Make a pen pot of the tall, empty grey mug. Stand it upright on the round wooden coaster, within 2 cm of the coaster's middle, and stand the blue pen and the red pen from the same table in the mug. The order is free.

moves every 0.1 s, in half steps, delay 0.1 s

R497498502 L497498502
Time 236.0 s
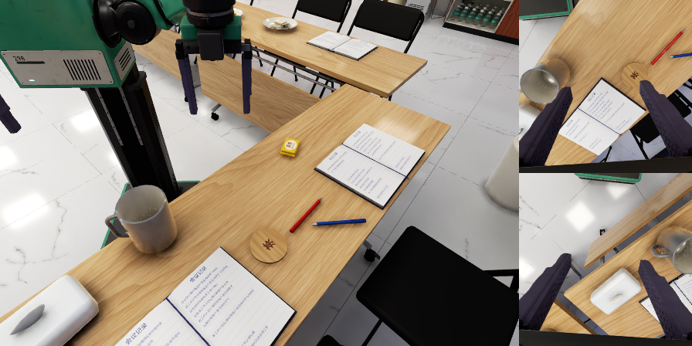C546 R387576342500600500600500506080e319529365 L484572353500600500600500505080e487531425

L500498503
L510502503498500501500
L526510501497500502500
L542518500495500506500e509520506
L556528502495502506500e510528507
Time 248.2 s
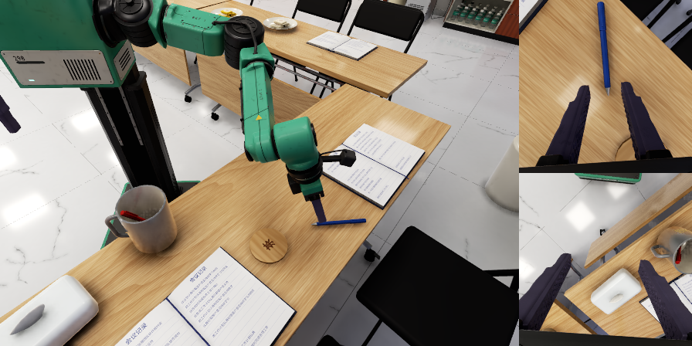C546 R386576342500600500600500506080e319529365 L538637345534594504510500400037e491565412

L507548503499502498500
L504530502
L501516502
hold
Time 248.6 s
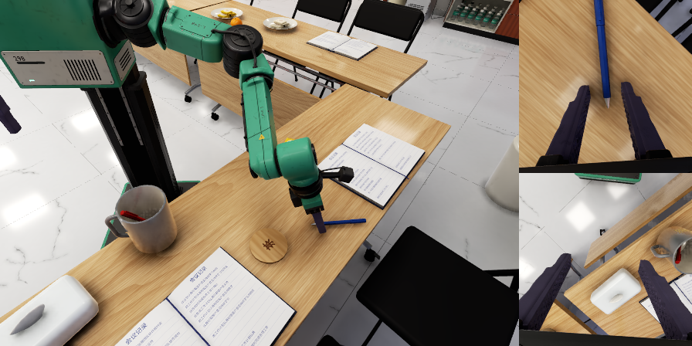C546 R387576342500600500600500506080e319529365 L540647345534594503509500400037e490569409

L497500502
hold
hold
L498496501500500500464
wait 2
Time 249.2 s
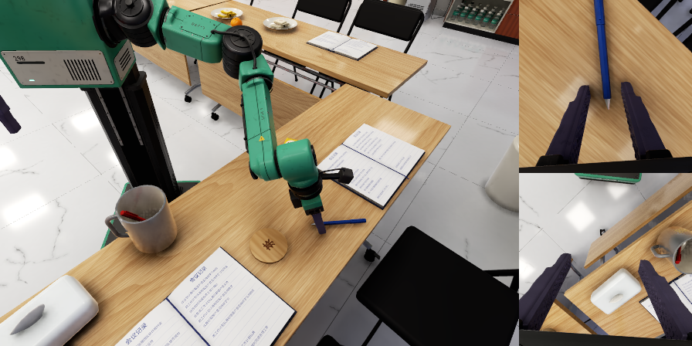C546 R387576342500600500600500506080e319529365 L540647345534594503509500400037e490569409

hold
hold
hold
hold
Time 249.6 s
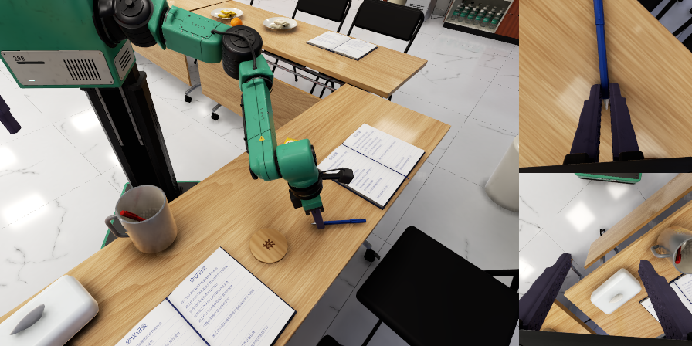C546 R387576342500600500600500506080e319529365 L540647345534594503509500400009e490569409

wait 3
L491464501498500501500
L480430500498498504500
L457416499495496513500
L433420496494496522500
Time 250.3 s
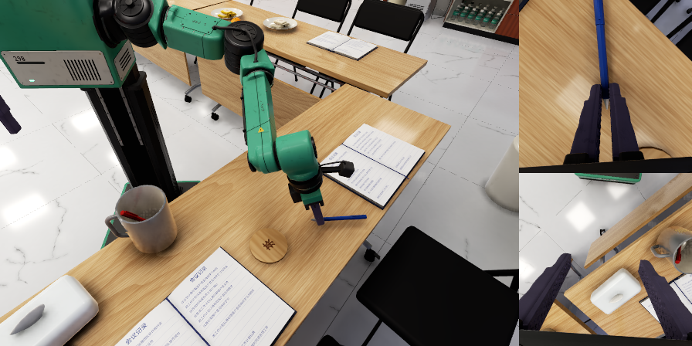C546 R387576342500600500600500506080e319529365 L538641345533594502509499400009e491567412

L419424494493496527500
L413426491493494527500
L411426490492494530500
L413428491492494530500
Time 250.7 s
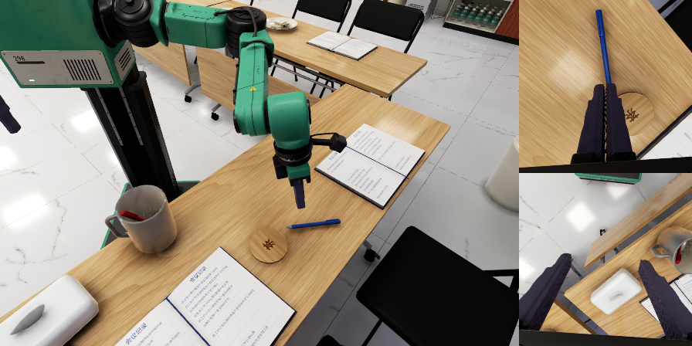C546 R387576342500600500600500506080e319529365 L522624343517599497513495401000e493561417

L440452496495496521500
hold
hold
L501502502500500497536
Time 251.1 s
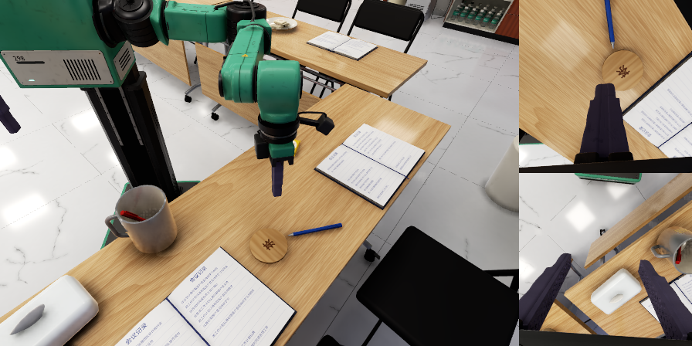C546 R386576342500600500600500506080e319529365 L511614342503600494517493402000e493558419

L512520496505498489500
L526542491509494479500
L532556487513494473500
L534560486512494472500
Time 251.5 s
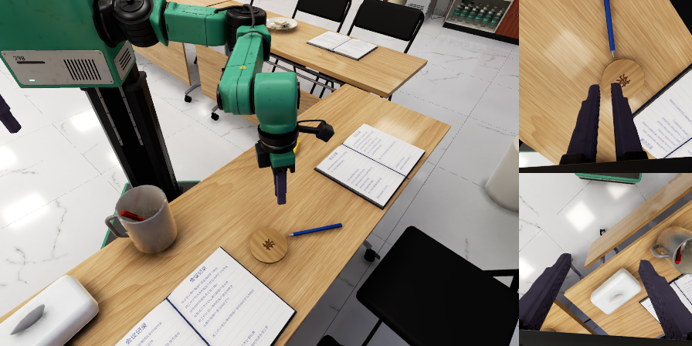C546 R386576342500600500600500506080e319529365 L515621341514599499519496402036e492562413

L535558487511494470500
L532550489509494471500
L518530494504496482500
hold
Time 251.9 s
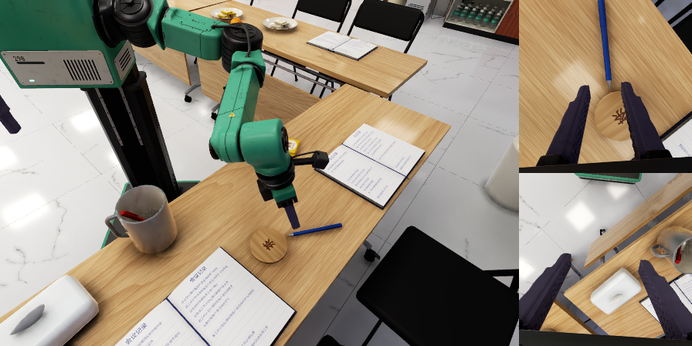C546 R387576342500600500600500506080e319529365 L522633338532594508523501403036e489568406

hold
hold
L505526504
L509554506
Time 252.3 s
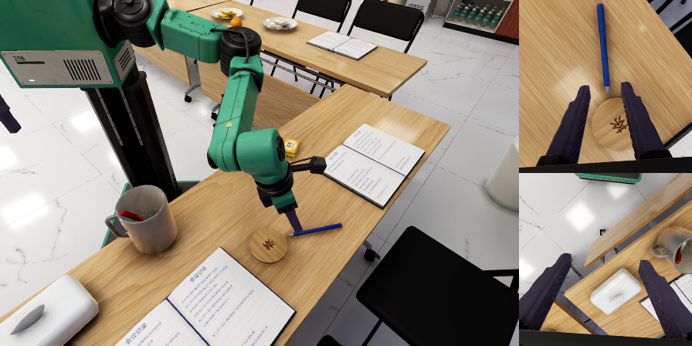C546 R386576342500600500600500506080e319529365 L522634337533594507523500403036e489569406

L508560504
L507546503
L505530504
L501516504
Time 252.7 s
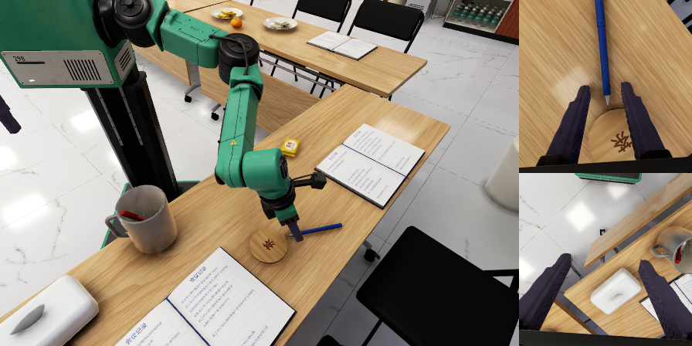C546 R387576342500600500600500506080e319529365 L524645338533594508523500403036e488572405

hold
L498498501
hold
hold
hold
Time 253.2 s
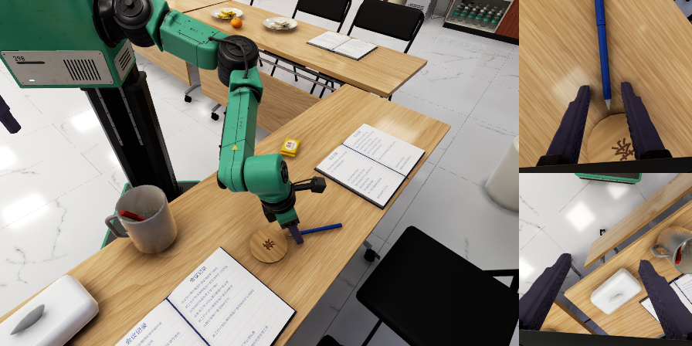C546 R387576342500600500600500506080e319529365 L525647338533594508523500403036e488573404

hold
L498498501502500499464
hold
hold
hold
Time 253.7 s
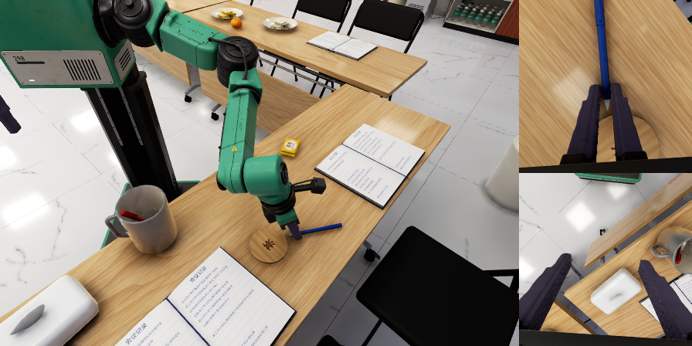C546 R387576342500600500600500506080e319529365 L525647338534594508523501403009e488573404

hold
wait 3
L492462503500500503500
L480426502497500507500
L457412501496500515500
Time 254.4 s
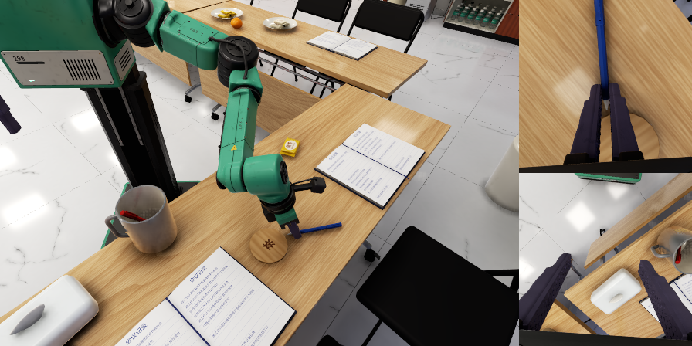C546 R387576342500600500600500506080e319529365 L524645338533594508523500403009e488572405

L436412499495500523500
L423414499494498529500
L417416498493498532500
L416418499494500533500
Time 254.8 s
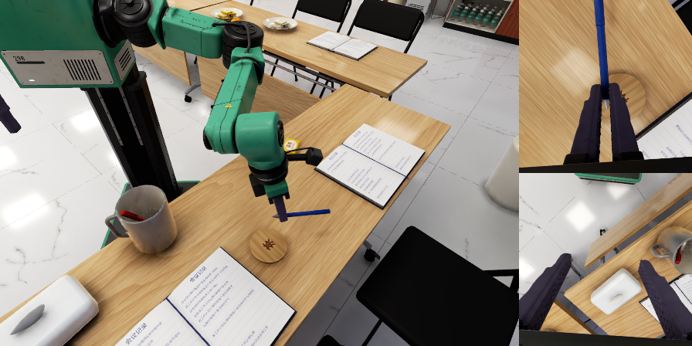C546 R386576342500600500600500506080e319529365 L512627338519598504523499403009e491565410

L416418499493500535500
L414416497493500535500
L412416497493500535500
L409422496493500535500
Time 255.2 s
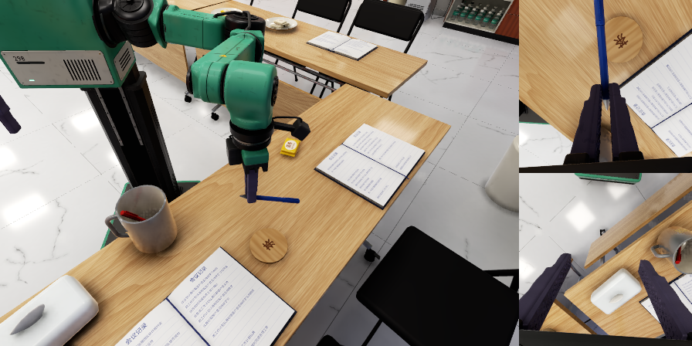C546 R387576342500600500600500506080e319529365 L495609337495600498523499403009e492561412

L404428497491500536500
L402436497491502539500
L402444497491502539500
L402454497491500539500
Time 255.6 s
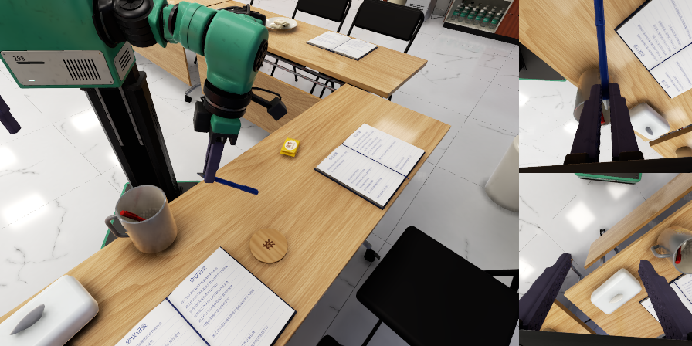C546 R387576342500600500600500506080e319529365 L475595336470595492523499403009e492559412

L402464497491500539500
L402472497492500540500
L402478497491500539500
L406484496492500537500
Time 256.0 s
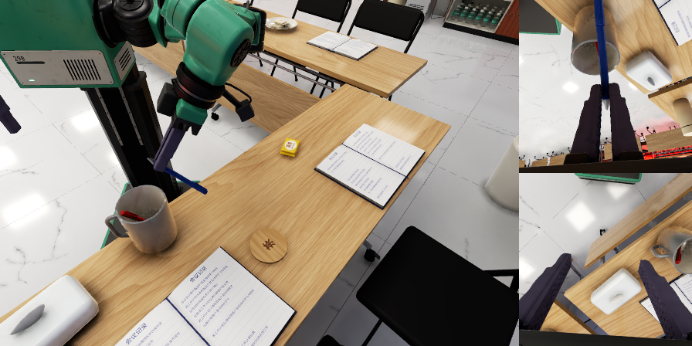C546 R387576342500600500600500506080e319529365 L455587335445583487523499403009e492559414

L414488497493500535500
L447492498494500522500
L481496501
hold
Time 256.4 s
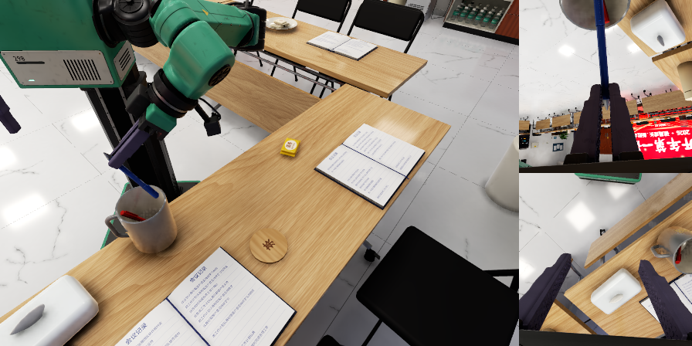C546 R386576342500600500600500506080e319529365 L439585334429568483523499403009e493558417

L497498502
L497504502
L497532502
L497562502
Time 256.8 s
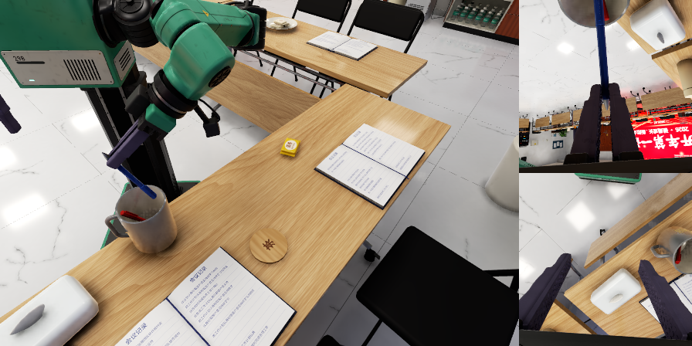C546 R387576342500600500600500506080e319529365 L438585334428567483523499403009e493558417

L498580501
L498588501
L498590501502500499500
L497586502
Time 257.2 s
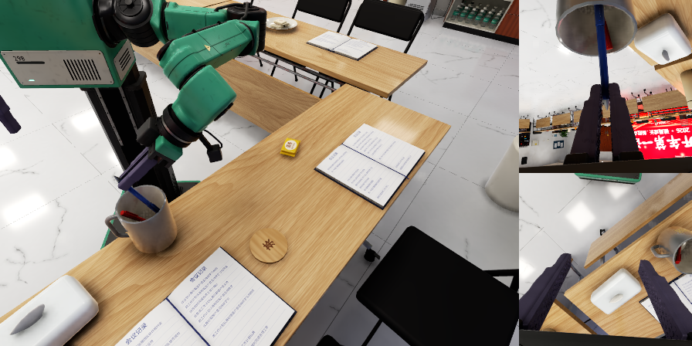C546 R387576342500600500600500506080e319529365 L438602334428567483523500403009e493560418

L498572501
L497556502
L500534503
L500516503500498500515
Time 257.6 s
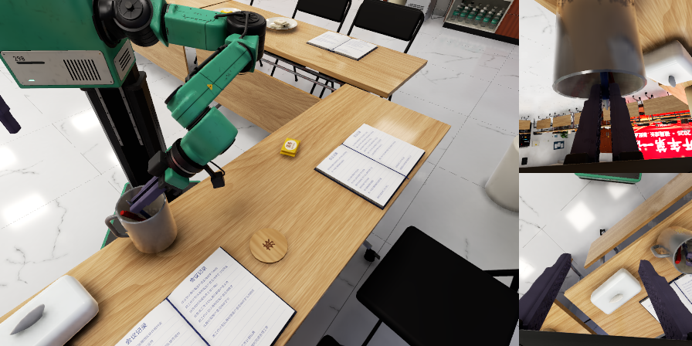C546 R387576342500600500600500506080e319529365 L438619334428567484522500403009e492564416

hold
hold
hold
L498498501
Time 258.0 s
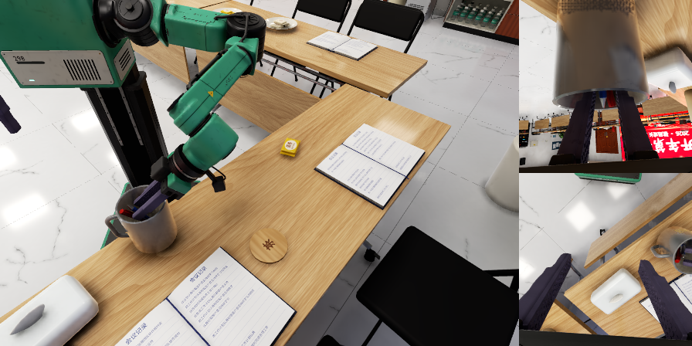C546 R387576342500600500600500506080e319529365 L438620334428567483523501403024e492564416

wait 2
L508464504
L519434506500500497500
L518438502506500484500
L511458495509500471507
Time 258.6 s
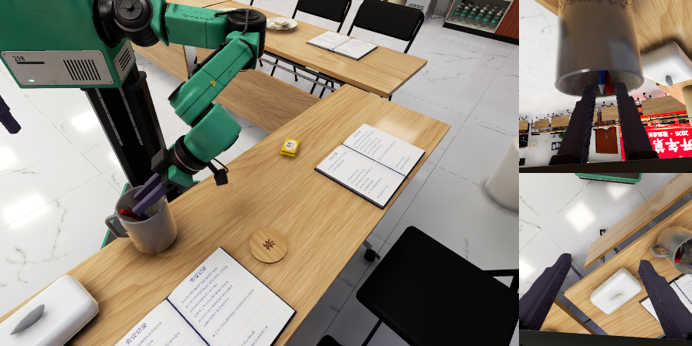C546 R387576342500600500600500506080e319529365 L441612334429569483523501403024e493561417

L506476488510500466500
L504490485509498464500
L504496485509496464500
L501498487509498464500
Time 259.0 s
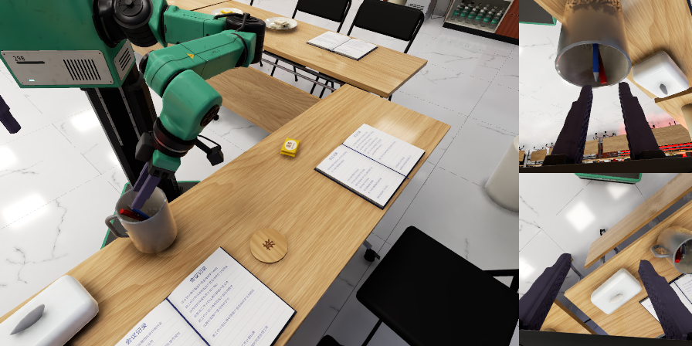C546 R386576342500600500600500506080e319529365 L443608331449585488525502403031e491565409

L499500488509498464500
L501502487509498464500
L501502487509498464500e474508443
L500502486508496463500e470502441
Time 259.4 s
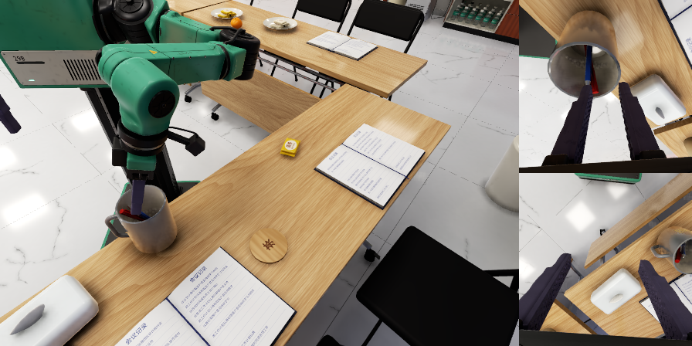C546 R387576342500600500600500506080e319529365 L444608329470595493526501404031e487568401

L500500486508496463500
L502500489507498465500
L501498494505498479500
L497498500501500492500
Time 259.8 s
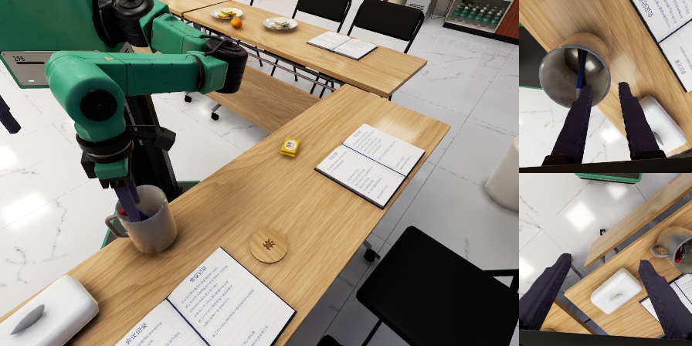C546 R386576342500600500600500506080e319529365 L444608325497600499529500404031e481568389

L500500503
hold
hold
hold
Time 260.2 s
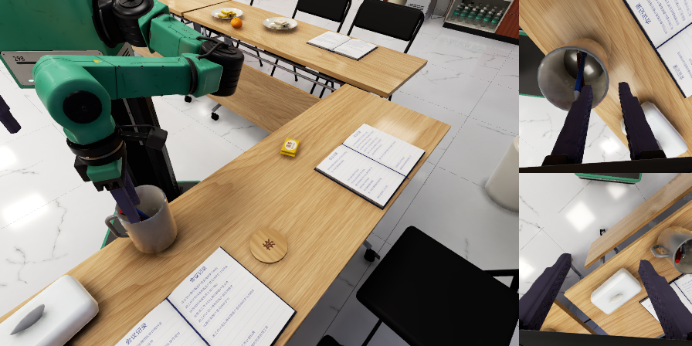C546 R387576342500600500600500506080e319529365 L444608325501600500529500404031e480568387

L498528501
L500556503501498502500
L500550503
L500530503
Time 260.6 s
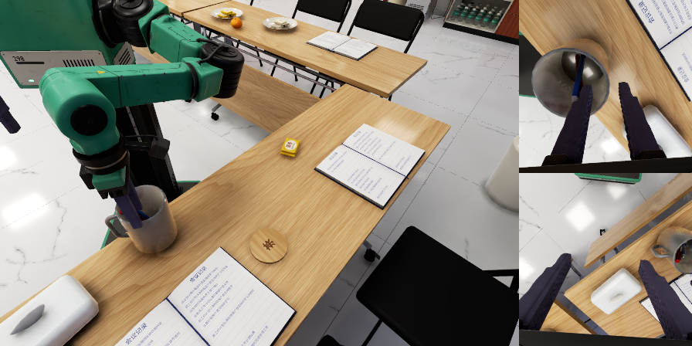C546 R386576342500600500600500506080e319529365 L444616325500600501530501405031e480571389

L498520501
L498518501
L497518502
L498518501
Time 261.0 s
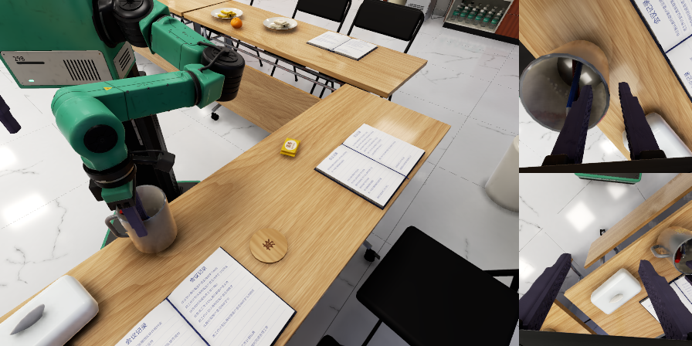C546 R386576342500600500600500506080e319529365 L444621325500600501530501405031e480572389

L498518501
L500518503
hold
L500502503
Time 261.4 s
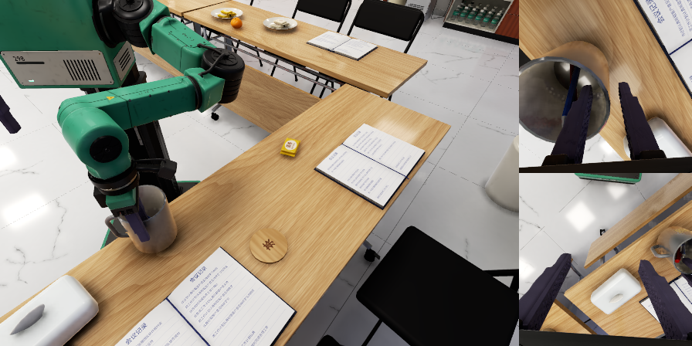C546 R387576342500600500600500506080e319529365 L444625325500600500530501405031e480573390

hold
hold
L498498501500500500470
hold
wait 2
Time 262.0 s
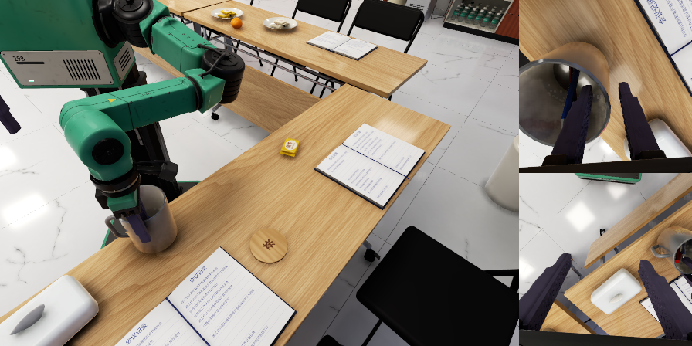C546 R386576342500600500600500506080e319529365 L444626325500600501530501405016e480574390

hold
hold
hold
hold
L500470503
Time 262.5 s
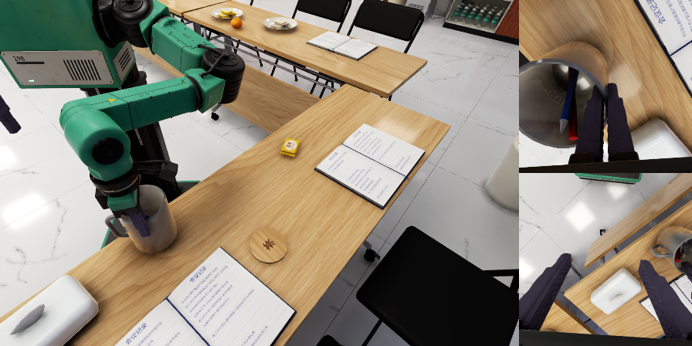C546 R387576342500600500600500506080e319529365 L444626325500600500530500405004e480574390

L508444501500502500500
L540448498500510500500
L573466495500518500500
L593484495500524500500
